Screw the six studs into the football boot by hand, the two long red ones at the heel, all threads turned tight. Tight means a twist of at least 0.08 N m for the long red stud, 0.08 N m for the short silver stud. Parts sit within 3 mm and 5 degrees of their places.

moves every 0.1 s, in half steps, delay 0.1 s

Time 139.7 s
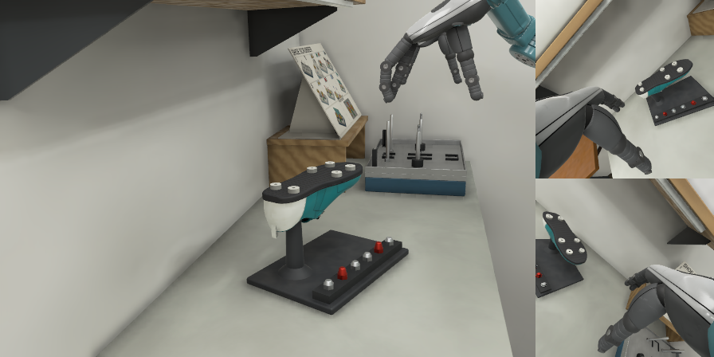C517 R591529538500600500407500536096t515488623i521606624m504606625e665515570 L559523431500600500593500464096t515512623i521394624m504394625e597511361

hold
Lm500502500
Li498500500m500519499
Li496500500m500544485
Li495500500m501555462
Lm502542456
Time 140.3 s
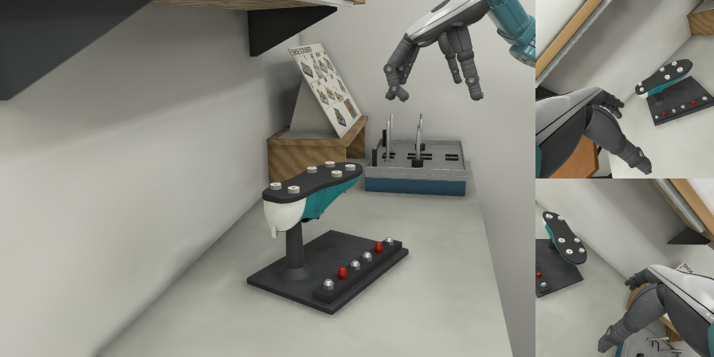C517 R591529538500600500407500536096t515488623i521606624m504606625e665515570 L559523432500600500593500464086t515512623i518395624m504427618e597511361

Li498500500m502519468
Lm501505486
Lm500502493
Lm500500495
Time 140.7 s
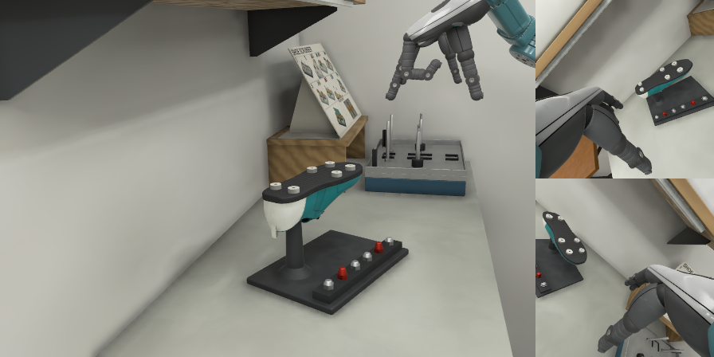C517 R591529538500600500407500536096t515488623i521606624m504606625e665515570 L559523432500600500593500464071t515512623i516395624m506456578e597511361

B504497498
B514491492
B527482484
B538475477
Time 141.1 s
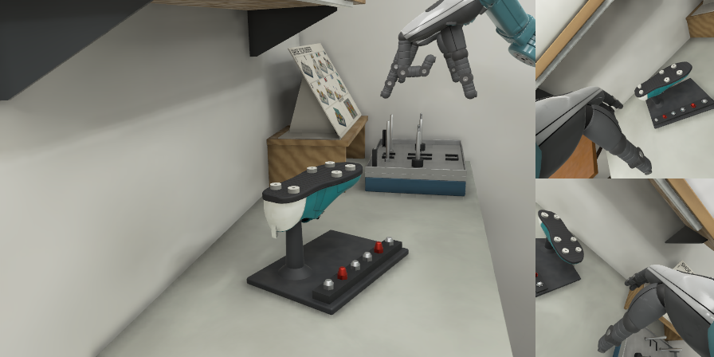C517 R590529542500600500407500537096t515488623i521606624m504606625e664515572 L557523436500600500593500463072t515512623i516395624m506456574e594511364

B544470473
B544469473
B540472476
B532478481
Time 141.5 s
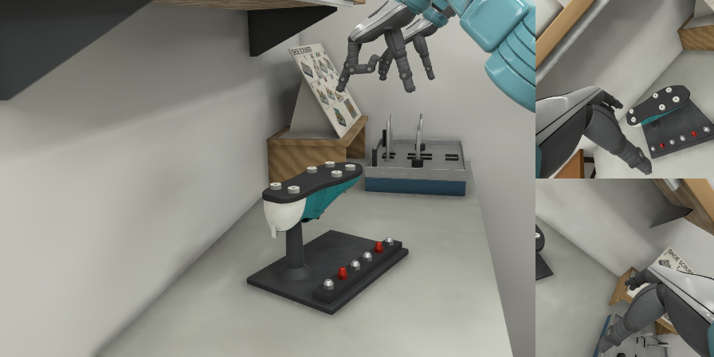C517 R585530571500600500410500545096t515488623i521606624m504606625e662515592 L543523468500600500590500456072t515512623i516395624m506456574e576511390

B521486487
hold
hold
hold
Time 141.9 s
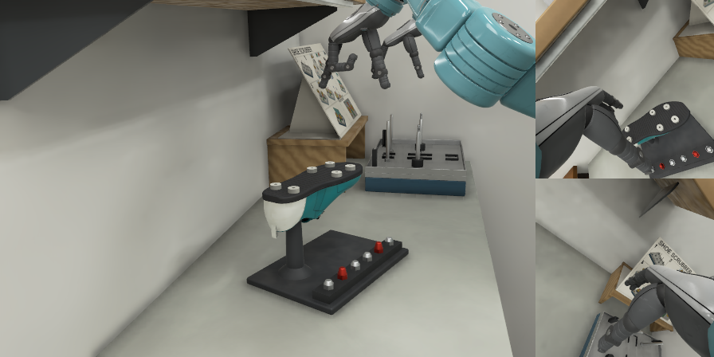C517 R584530582500600500412500547096t515488623i521606624m504606625e661515604 L539523481500600500588500453072t515512623i516395624m506456574e567511405

hold
hold
hold
hold
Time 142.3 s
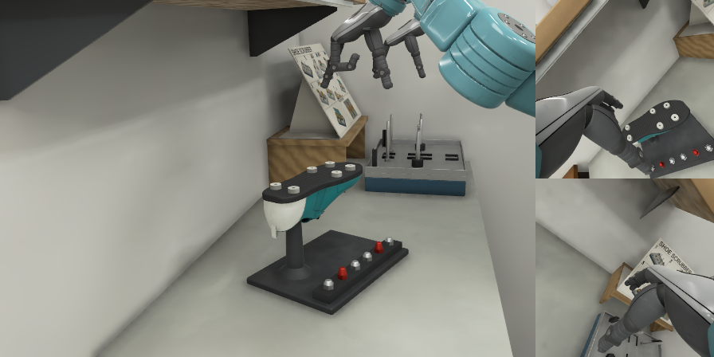C517 R584530581500600500412500547096t515488623i521606624m504606625e661515603 L539523480500600500588500453072t515512623i516395624m506456574e568511404

hold
hold
L504510497500498500500t500497501i500503501
L509520494500496500500t500491501i500508501
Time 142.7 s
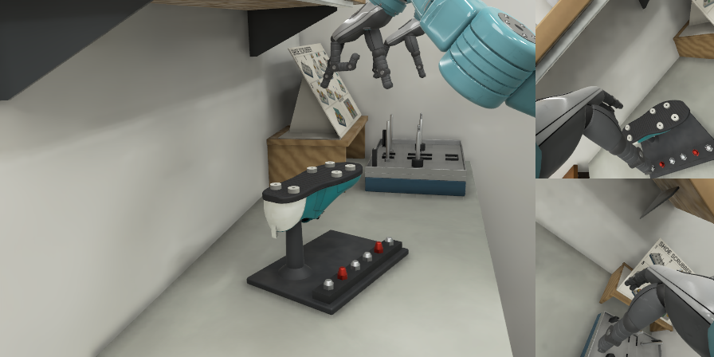C517 R584529581500600500412500547096t515488623i521606624m504606625e661515603 L539523480500600500588500453072t515512623i516395624m506456574e568511404

L513532492500496500500t500489501i500511501
L516542489500494500500t500489501i500512500
L521554484500494500500t500490497i499513491
L523564483500492500500t500489491i500513485
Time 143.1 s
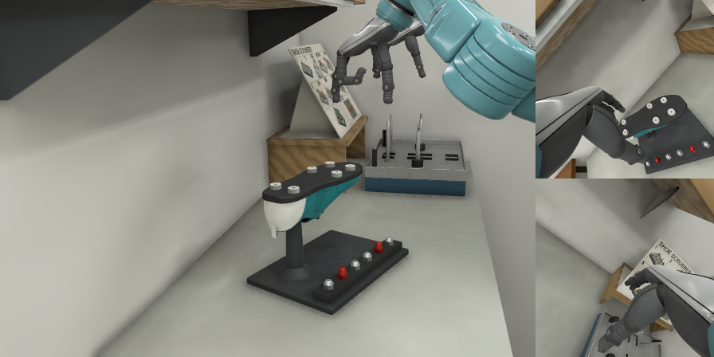C517 R584529581500600500412500547096t515488623i521606624m504606625e661515603 L542531478500600500590500456053t515500625i516408625m506456574e568513401

L523568483500492500500t500488485i501511484
L522568486500492498500t500490485i501510490
L520570488500490498500t501490490i501510496
L516572489500490500500t501488495i501510499e507520480
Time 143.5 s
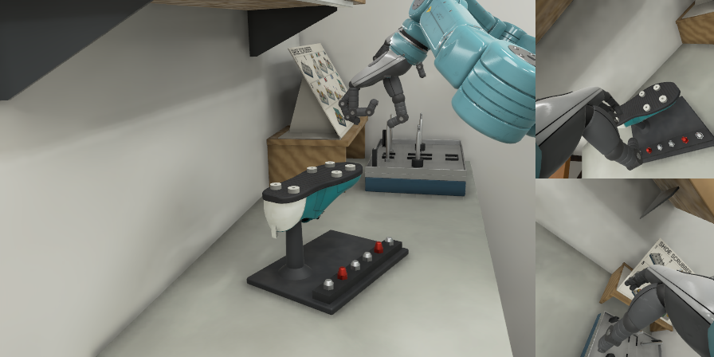C517 R584529581500600500412500547096t515488623i521606624m504606625e661515603 L547545474500600500592500462030t516485610i516425608m506456574e569520395

L513572492500490500500i501505500
L509572494500490500500t500497499i500503500
L506574497500490500500i500501500
L504574499500490500500t500501500
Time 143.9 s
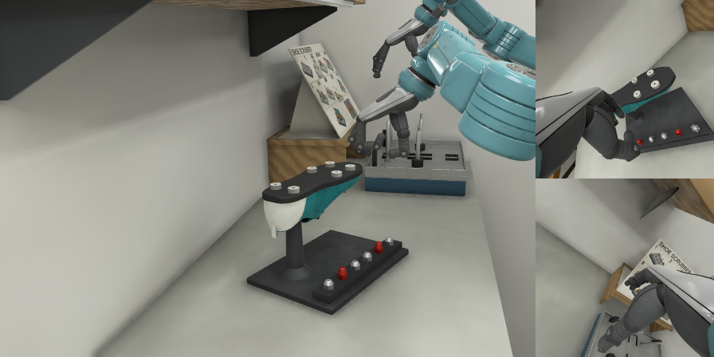C517 R584529581500600500412500547096t515488623i521606624m504606625e661515603 L549560473500600500595500469017t517476606i517432608m506456574e569524392

L500572502500490500500t501497500
L497574505500488500500t501497499i501504499m500500499
L495574507500488500500t500499500i500501500m500500501
L494572509500490500500t500498499i500503499m500500499e489522516
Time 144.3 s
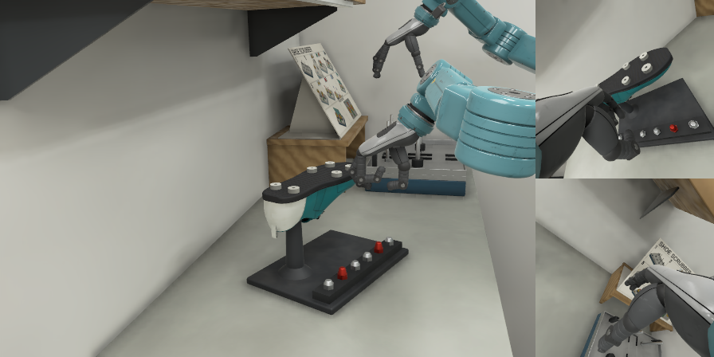C517 R584529581500600500412500547096t515488623i521606624m504606625e661515603 L549576473500600500597500477014t517474606i518434607m506456574e568530393

L491572508500492500500t500500501i500498500m500500501
L489572508500492500500
L487572508500492500500
L486570511500492500500
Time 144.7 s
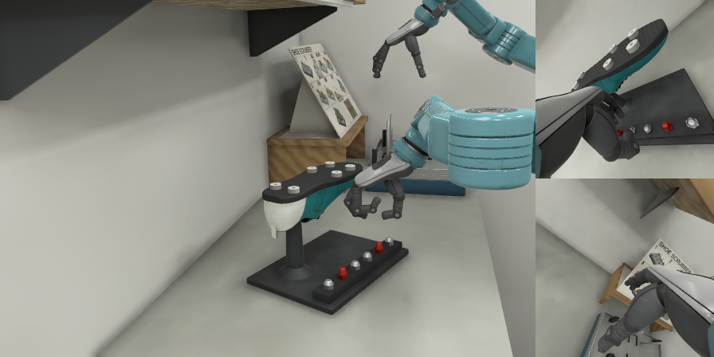C517 R584529581500600500412500547096t515488623i521606624m504606625e661515603 L547591475500600500598500483014t517474607i518433607m506456574e566536397

L485562509500492500500
L489550508500494500500
L491534506500496500500e494510513
L494520503500496502500e496502509
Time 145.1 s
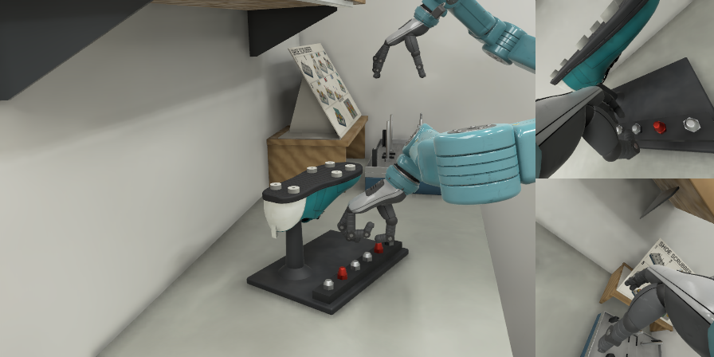C517 R584529581500600500412500547096t515488623i521606624m504606625e661515603 L545603477501600500599499487014t517474607i518432607m506456575e564542401

L496508501
hold
L500500500
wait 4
L500502500
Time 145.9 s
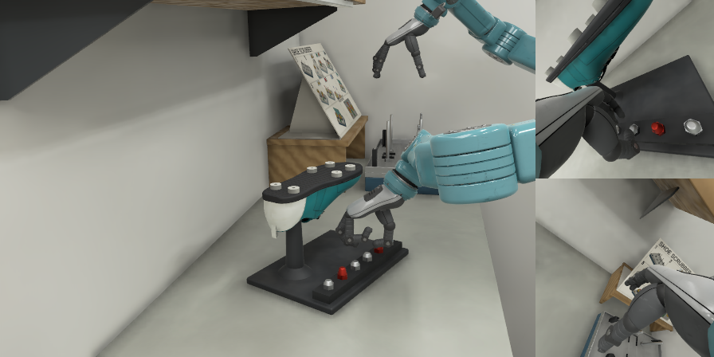C517 R584529581500600500412500547096t515488623i521606624m504606625e661515603 L544604477500600500599500489014t517474607i518432607m506456575e563542402

L500508500
L500512500
L500512500
L500512500
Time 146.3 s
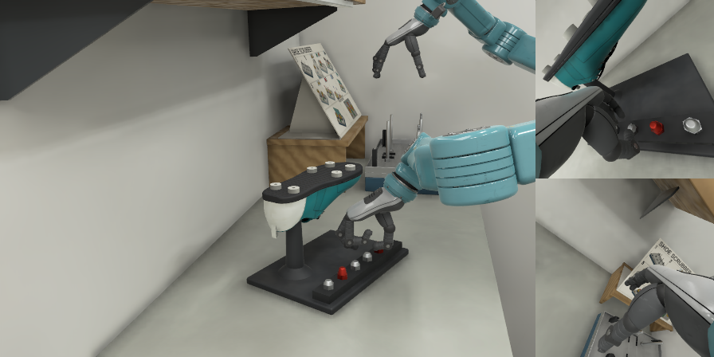C517 R584529581500600500412500547096t515488623i521606624m504606625e661515603 L544606477500600500599500489014t517474607i518432607m506456575e563543402

L500512500
L498512500
L500512500
L500512500
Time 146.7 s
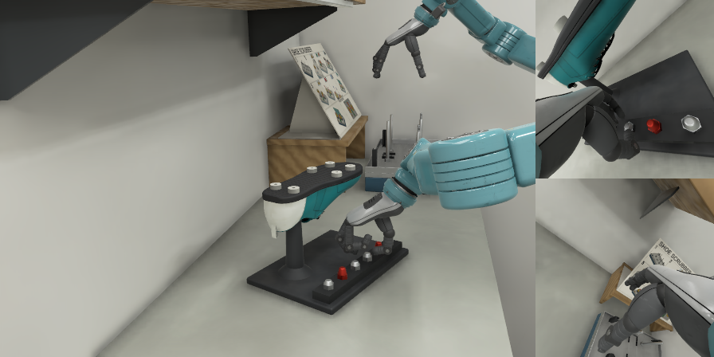C517 R584529581500600500412500547096t515488623i521606624m504606625e661515603 L544609477500600500599500489014t517474607i518432607m506456575e563544403

L500512500
L500512500
L500512500
L500512498
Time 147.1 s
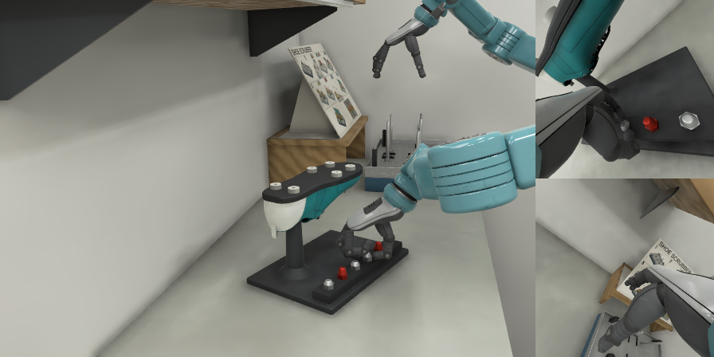C517 R584529581500600500412500547096t515488623i521606624m504606625e661515603 L544611477500600500599500489014t517474607i518432607m506456575e563546403

L500500500
hold
Li499500501
hold
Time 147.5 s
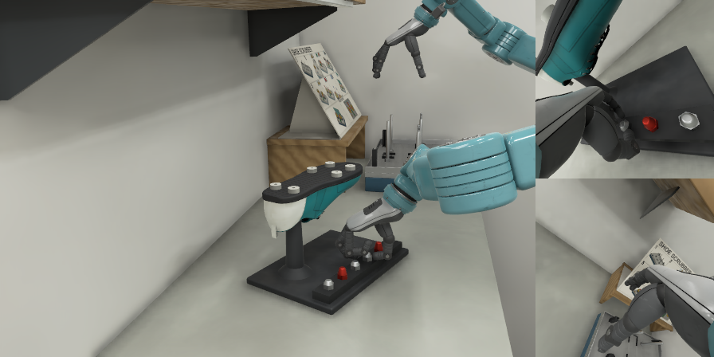C517 R584529581500600500412500547096t515488623i521606624m504606625e661515603 L544611477500600500599500489015t517474607i517432608m506456575e563546403

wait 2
L500500498t500498500i500502500
Lt501495500i501505500
hold
Lt500496500i500505500
Lt499503500i500505500
